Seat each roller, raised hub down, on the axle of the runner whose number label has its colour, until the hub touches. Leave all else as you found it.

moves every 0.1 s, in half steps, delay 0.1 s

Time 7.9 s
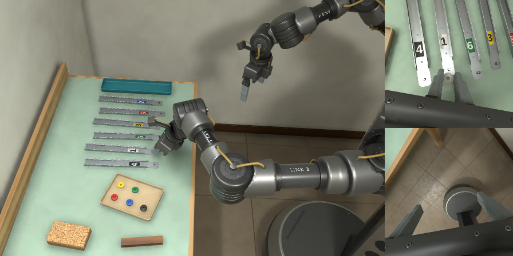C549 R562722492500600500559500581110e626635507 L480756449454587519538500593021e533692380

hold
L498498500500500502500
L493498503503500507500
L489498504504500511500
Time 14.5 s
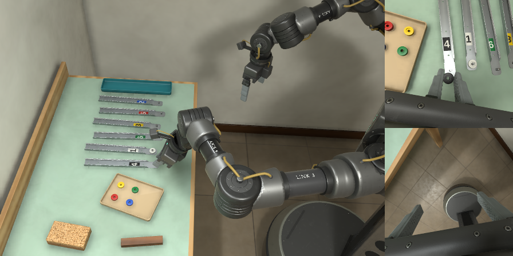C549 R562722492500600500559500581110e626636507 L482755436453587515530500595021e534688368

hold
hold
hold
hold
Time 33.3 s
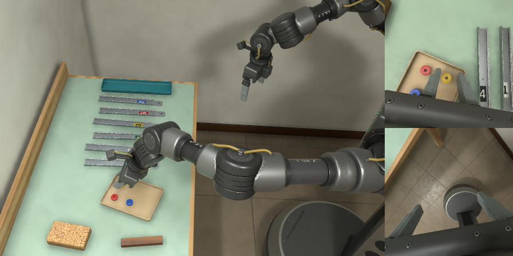C549 R562722492500600500559500581110e626635507 L453757415451587508515500599033e534678374

L502516500
hold
L500500498
L500500498500500500480
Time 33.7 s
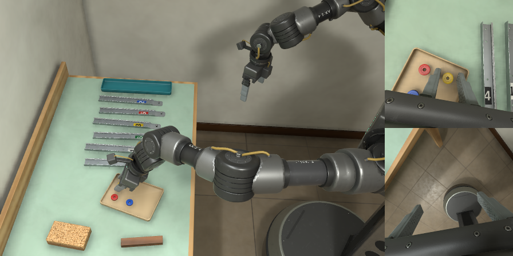C549 R562722492500600500559500581110e626635507 L453759415451587508515500599033e534679374

hold
hold
hold
L502496502
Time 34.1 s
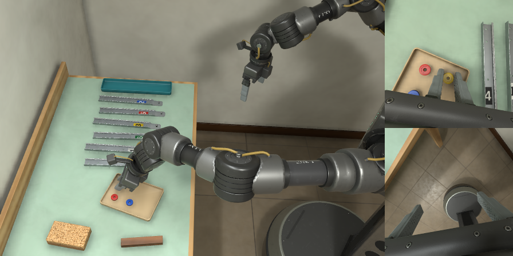C549 R562722492500600500559500581110e626635507 L453760414451587508515500599021e534679374

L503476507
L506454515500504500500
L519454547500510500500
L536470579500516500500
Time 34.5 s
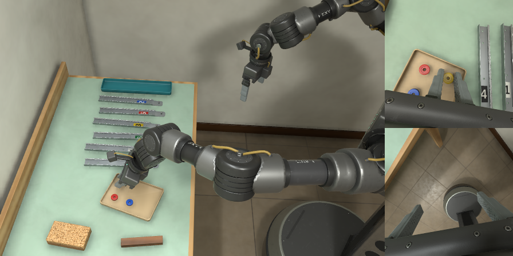C549 R562722492500600500559500581110e626635507 L453754416451587508517500599021e534676374

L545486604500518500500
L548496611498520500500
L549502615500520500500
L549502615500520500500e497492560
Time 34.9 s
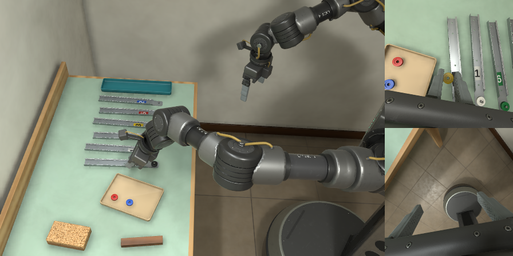C549 R562722492500600500559500581110e626635507 L464752439452587515531500595021e533674383

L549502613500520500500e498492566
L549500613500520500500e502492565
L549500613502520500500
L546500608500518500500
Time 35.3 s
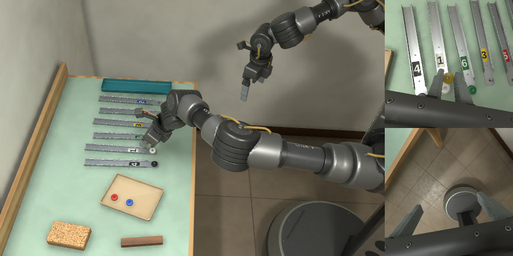C549 R562722492500600500559500581110e626635507 L472752459454587521542500591021e534673396

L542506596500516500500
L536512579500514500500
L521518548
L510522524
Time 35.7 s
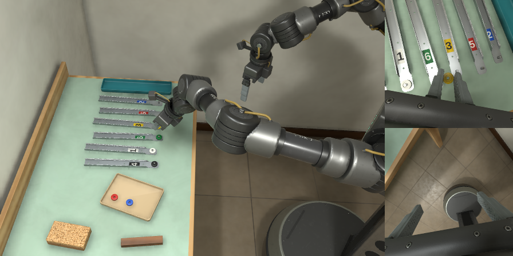C549 R562722492500600500559500581110e626635507 L480754477457587525551500586021e535675407

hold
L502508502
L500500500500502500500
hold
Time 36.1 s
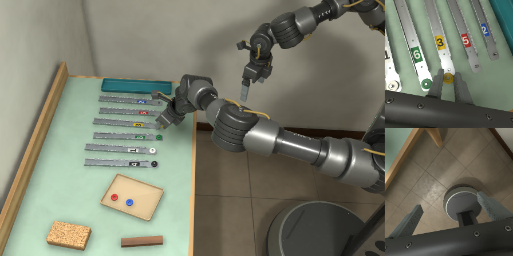C549 R562722492500600500559500581110e626635507 L481756478457587526552500586021e535676408

hold
hold
L498498502500500498500
L495498503499500496500
L493500505497500495500
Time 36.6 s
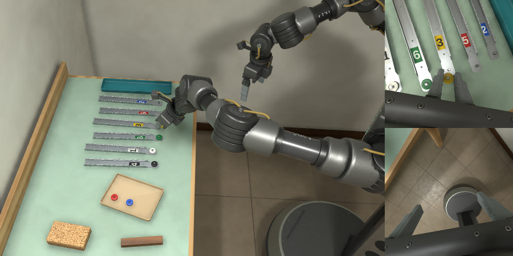C549 R562722492500600500559500581110e626635507 L480756478458587526552500585021e535676408

L493502505497500495500
L493500505497500495500
L491500505497498495500
L491500505497498495500
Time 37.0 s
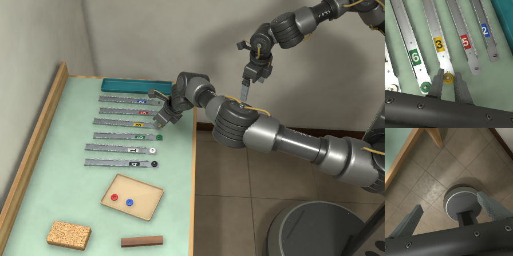C549 R562722492500600500559500581110e626635507 L479756480461589524552500585021e536676413

L493500505497500495500
L493500505
L493504503498500498500
L495508503498500498500
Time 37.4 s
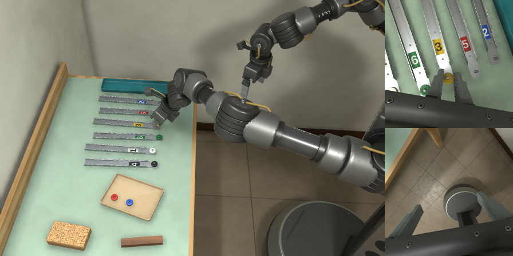C549 R562722492500600500559500581110e626635507 L477756480463590522552500586021e537677417

L498510502
L500512500
L500512500
L500514500
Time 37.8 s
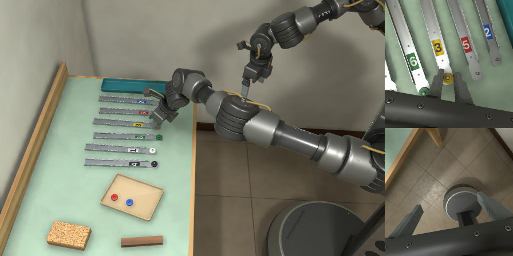C549 R562722492500600500559500581110e626635507 L477758481464591521552500586021e537679418

L500510500
L500508500
hold
hold
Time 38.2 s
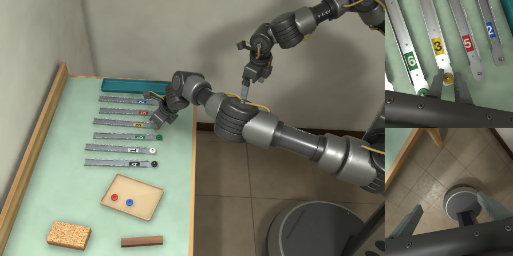C549 R562722492500600500559500581110e626635507 L477760481464591521552500586021e537680418

hold
L500502500500500500512
hold
hold
hold
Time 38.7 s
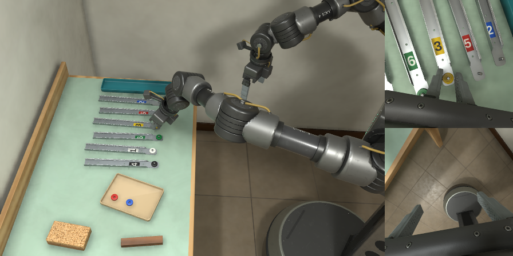C549 R562722492500600500559500581110e626635507 L477761481464591522552500586033e537680418

L500496500
L500476498
L499454492
L487446464502494500500
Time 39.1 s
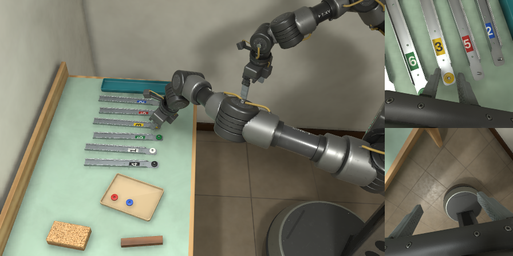C549 R562722492500600500559500581110e626635507 L477757480464591522552500586033e537677417

L476454432502488502500
L466474404502484502500
L462490393502482502500
L459498386502480502500e490492420
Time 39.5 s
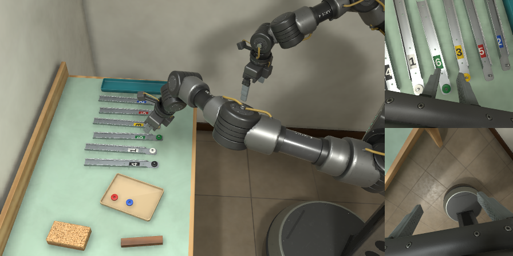C549 R562722492500600500559500581110e626635507 L471751464460590519543500590033e534674403

L461500385502480502500
L461500385499482504500
L461500387499482504500
L459498386501480504500
